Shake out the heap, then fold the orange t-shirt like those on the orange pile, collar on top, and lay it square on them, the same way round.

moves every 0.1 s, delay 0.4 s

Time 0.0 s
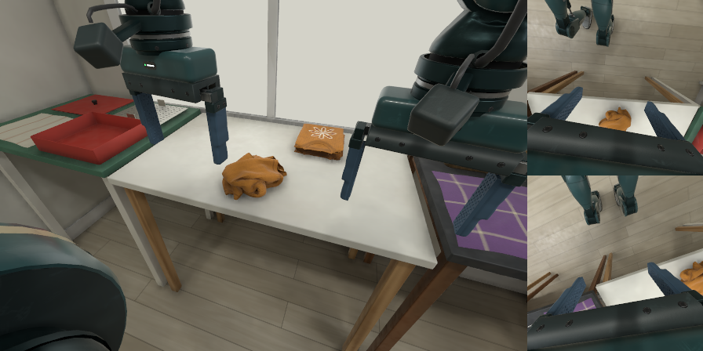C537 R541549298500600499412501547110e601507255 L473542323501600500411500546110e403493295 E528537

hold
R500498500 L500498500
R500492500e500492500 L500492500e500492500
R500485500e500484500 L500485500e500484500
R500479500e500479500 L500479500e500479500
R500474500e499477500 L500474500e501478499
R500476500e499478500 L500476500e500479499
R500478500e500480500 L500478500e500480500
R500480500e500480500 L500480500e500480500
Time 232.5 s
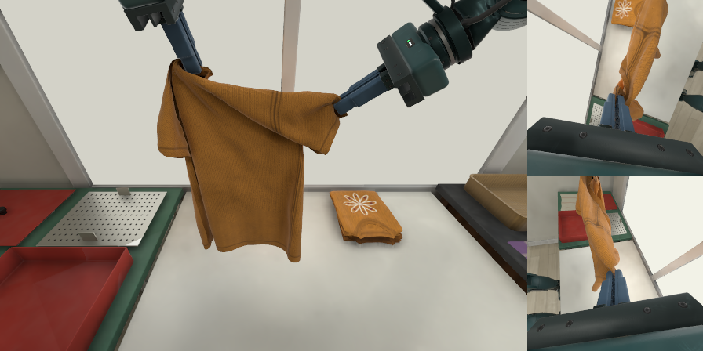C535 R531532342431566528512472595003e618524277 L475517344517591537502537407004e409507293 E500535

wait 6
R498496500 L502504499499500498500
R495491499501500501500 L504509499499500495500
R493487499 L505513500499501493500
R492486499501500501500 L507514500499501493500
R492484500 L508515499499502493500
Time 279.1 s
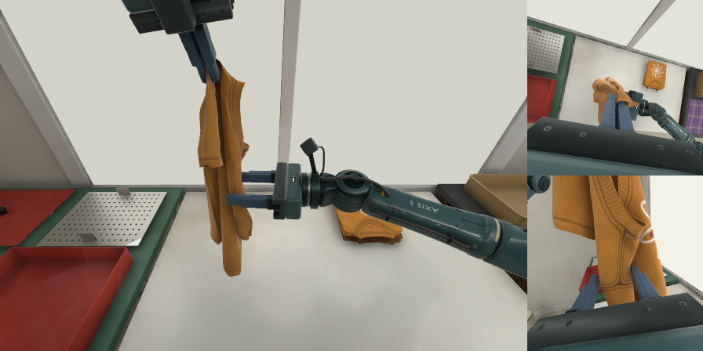C535 R485570338401506512512496599057e602568290 L481520341514590541599486497003e411498288 E500535

R505500499498498500490
R505500499497497500500
R504500499497497500490
R503500500498498500500
R502500500498498500490
hold
R500500500499499500493
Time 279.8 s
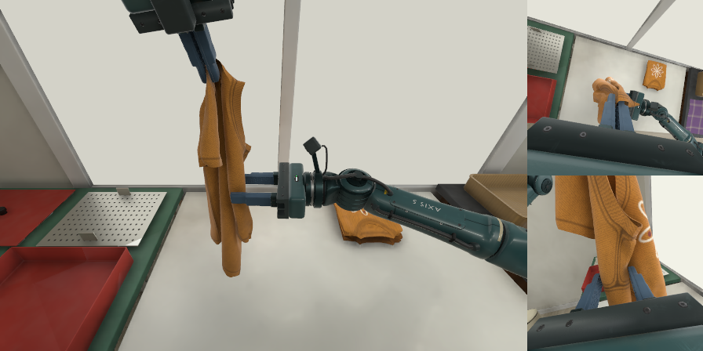C535 R487570337401507509509499600042e603568289 L481520341514590541599486497003e411498288 E500535

hold
hold
hold
R501500500
hold
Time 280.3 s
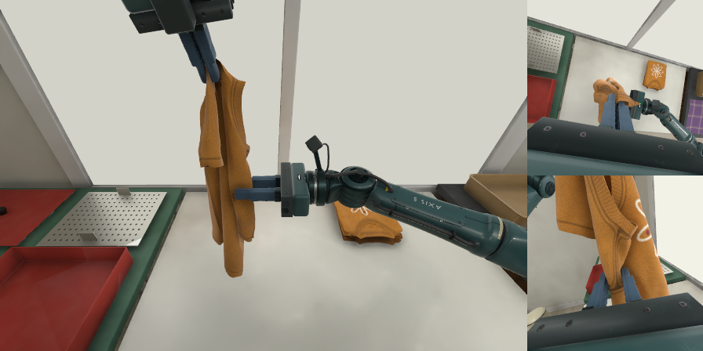C535 R488570337400507506506502600022e603568289 L481520341514590541599486497003e411498288 E500535

hold
hold
hold
hold
R500500500499499500490
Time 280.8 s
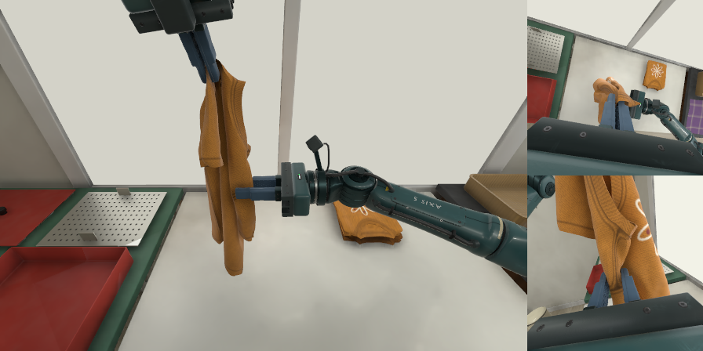C535 R488570337400507506506502600022e603568289 L481520341514590541599486497003e411498288 E500535

R500500500499499500490
R500499500500500500490
R500499500501500500494
R500500500
hold
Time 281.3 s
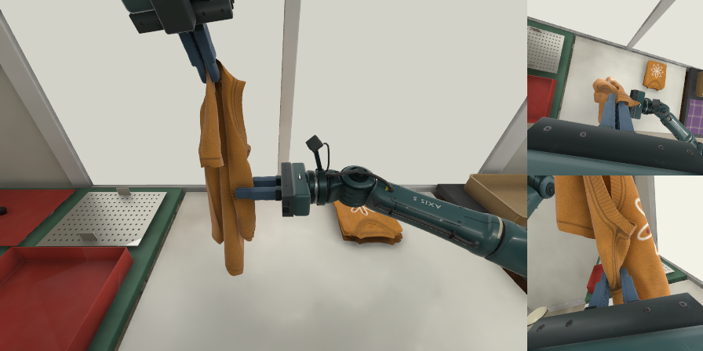C535 R488570337400507505505503600011e603568289 L481520341514590541599486497003e411498288 E500535

hold
hold
hold
hold
hold
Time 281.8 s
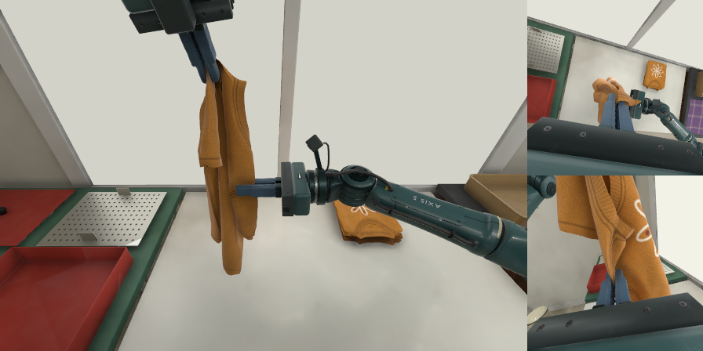C535 R488570337400507505505502600004e603568289 L481520341514590541599486497003e411498288 E500535

hold
hold
hold
hold
hold
hold
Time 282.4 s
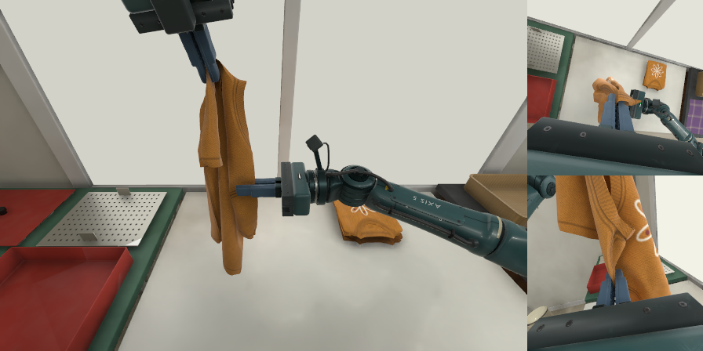C535 R488570337400507505505502600004e603568289 L481520341514590541599486497003e411498288 E500535

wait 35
R505495500500501497500e506484502 L499500499499504502500
R510490500501501493500e511472502 L497501499499507503500
R513487500501500490500 L497502499499509504500
R514486500501500489500 L497502498499510505500
R516485500502500488500 L497502498498511505500
R517484500502499488500 L497501499498512505500
R518483500502499487500 L496502499498512505500
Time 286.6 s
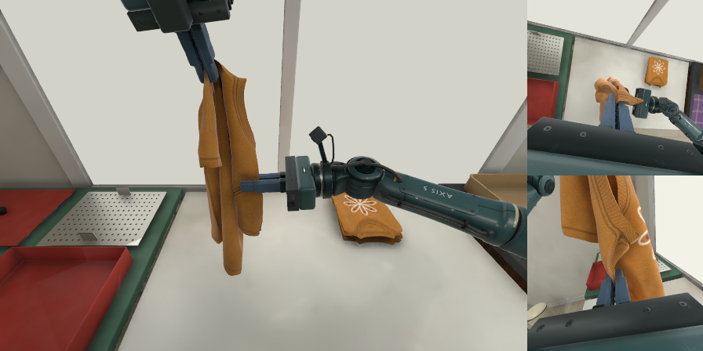C535 R492566337401516506506500600004e607558290 L480520341514591538599490488003e411499289 E500535

R518483501502500486500 L495502499498513505500
R517483500501500486500 L495502498498514505500
R516483501501500487500 L496502498498514505500
R515485501501500487500 L496502498498515505500
R514486500500500487500 L496503498498515505500
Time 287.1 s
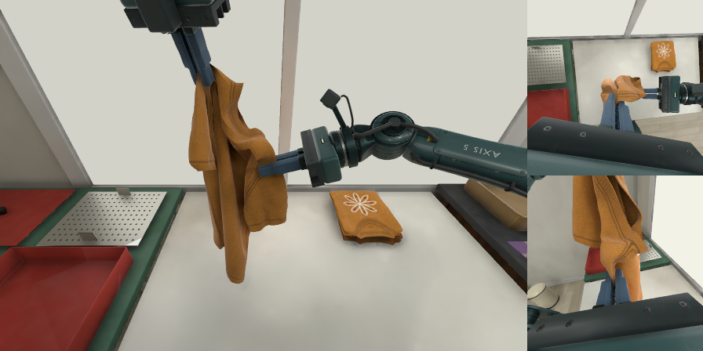C535 R501557337408538506505496600004e611540288 L478521340513594532594499466003e411500290 E500535

R512487499500500487500 L495503499498515505500
R511487500500500487500 L495503499497516504500
R511487500500500486500 L495503498497517504500
R511488500499500486500 L495502498497516504500
R510488499499500486500 L495502498497516504500
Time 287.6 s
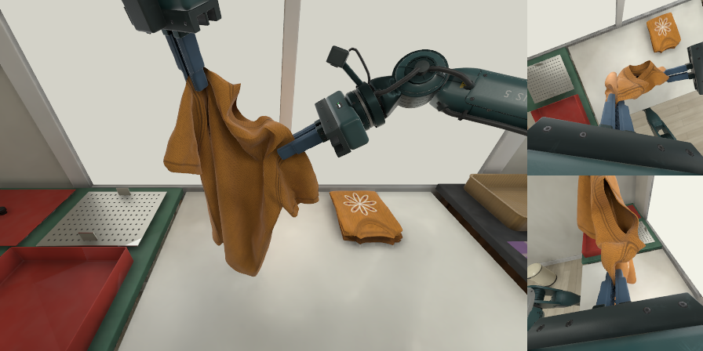C535 R509549338420560507504494600004e611527286 L476523339512596525581505441003e411502291 E500535

R510488499499500486500 L496503498498517504500e500497498
R510488499499500486500 L495503498498516503500e499494495
R510489499499500485500e485477500 L495502498497515503500e500497498
R510489499499500485500 L495502498497515503500e500501501
R509489500499500486500 L496503499497515502500e500499499
